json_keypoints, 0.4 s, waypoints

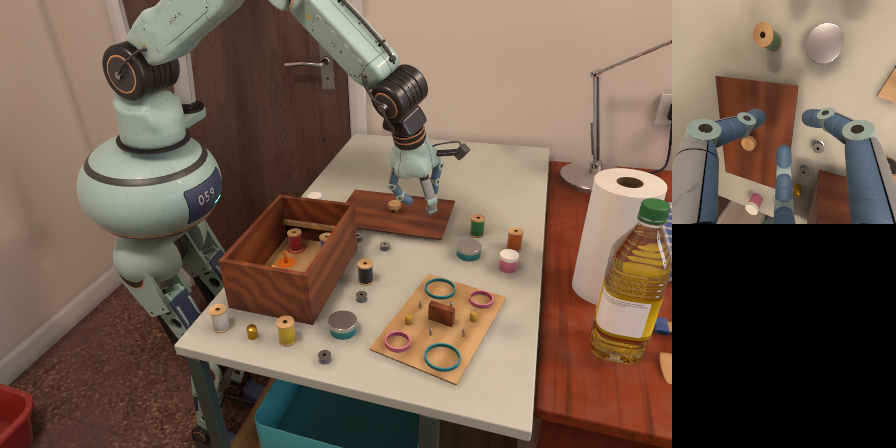R 607 -1 906, 13 29 -95, -43 -85 -32, 45, tips 0 -31 146, 26 15 147, -27 15 147. Base. Camera 794 -931 1426, -33 79 -52, 94 34 -7
{"arm": {"points": [591.8, -36.5, 1020.1, 620.8, 26.3, 916.8, 593.0, -29.1, 896.0], "thumb": [0.0, -31.0, 146.3], "index": [26.2, 15.3, 146.8], "middle": [-26.7, 15.3, 146.5]}, "base": [0.0, 0.0, 0.000]}

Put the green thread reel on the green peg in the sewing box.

{"arm": {"points": [696.5, 11.2, 973.6, 713.2, 84.3, 874.4, 699.8, 25.4, 850.1], "thumb": [0.0, -31.1, 146.3], "index": [26.5, 15.5, 146.8], "middle": [-26.9, 15.3, 146.5]}, "base": [-0.2, 0.0, 0.000]}
